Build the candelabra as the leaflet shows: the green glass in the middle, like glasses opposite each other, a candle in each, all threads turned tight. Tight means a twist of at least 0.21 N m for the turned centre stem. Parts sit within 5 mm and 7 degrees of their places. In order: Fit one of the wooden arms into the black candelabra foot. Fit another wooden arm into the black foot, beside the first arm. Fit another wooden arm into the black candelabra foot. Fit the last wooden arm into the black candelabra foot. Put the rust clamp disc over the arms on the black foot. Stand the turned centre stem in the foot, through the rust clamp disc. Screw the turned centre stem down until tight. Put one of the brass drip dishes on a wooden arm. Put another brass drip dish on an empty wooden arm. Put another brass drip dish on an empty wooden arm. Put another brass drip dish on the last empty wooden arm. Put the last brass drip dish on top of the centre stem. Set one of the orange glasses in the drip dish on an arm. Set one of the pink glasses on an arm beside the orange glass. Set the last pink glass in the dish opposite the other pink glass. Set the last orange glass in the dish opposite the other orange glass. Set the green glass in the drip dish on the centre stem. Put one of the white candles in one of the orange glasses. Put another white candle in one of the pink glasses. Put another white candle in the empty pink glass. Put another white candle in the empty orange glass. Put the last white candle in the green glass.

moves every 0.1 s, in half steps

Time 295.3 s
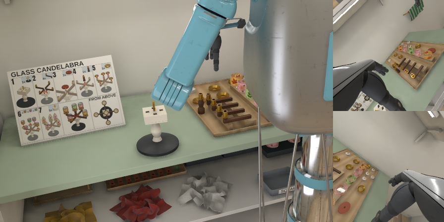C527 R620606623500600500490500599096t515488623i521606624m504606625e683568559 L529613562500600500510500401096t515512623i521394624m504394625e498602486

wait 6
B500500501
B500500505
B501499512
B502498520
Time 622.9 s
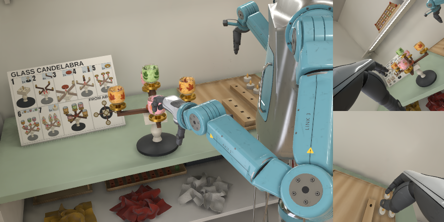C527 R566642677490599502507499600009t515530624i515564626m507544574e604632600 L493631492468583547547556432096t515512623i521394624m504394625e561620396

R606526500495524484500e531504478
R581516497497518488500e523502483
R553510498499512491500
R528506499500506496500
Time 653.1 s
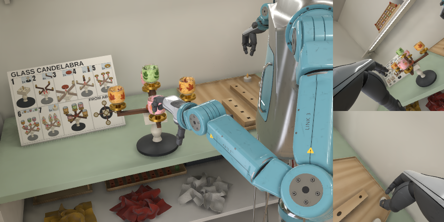C527 R579648690493600493449503586009t515529625i515564625m506544574e623618610 L493631492468583547547556432096t515512623i521394624m504394625e561620396

R589492522510508489500
R569490516509506492500
R547492511506504494500
R528496506504502495500
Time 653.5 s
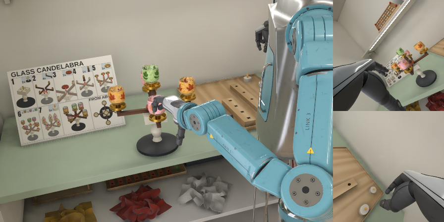C527 R595647694499600499454500589009t515529625i515564625m506544574e629616608 L493631492468583547547556432096t515512623i521394624m504394625e561620396

hold
hold
R500500500
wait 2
R500506500
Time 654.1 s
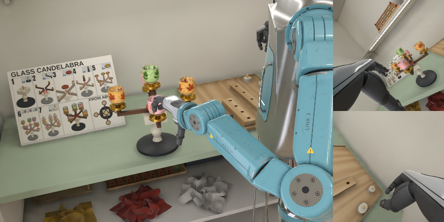C527 R596647694500600500454500589009t515529625i515564625m506544574e629616607 L493631492468583547547556432096t515512623i521394624m504394625e561620396

R499516498
R499546498498502501500
R500578500
R500592500
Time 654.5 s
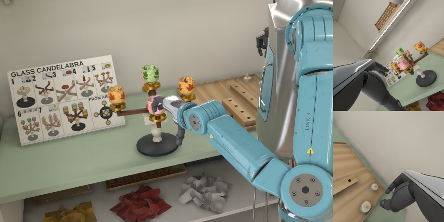C527 R596654694500600499454500589009t515529625i515564625m506544574e627619605 L493631492468583547547556432096t515512623i521394624m504394625e561620396

R500592500
R500572500
R500548500
R500524500
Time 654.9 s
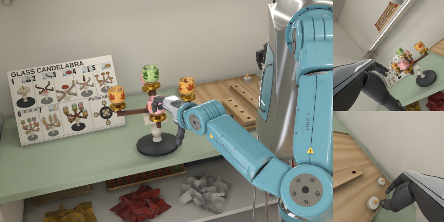C527 R596672694500600499454500589009t515529625i515564625m506544574e624622604 L493631492468583547547556432096t515512623i521394624m504394625e561620396

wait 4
R500500500
hold
hold
R500510500
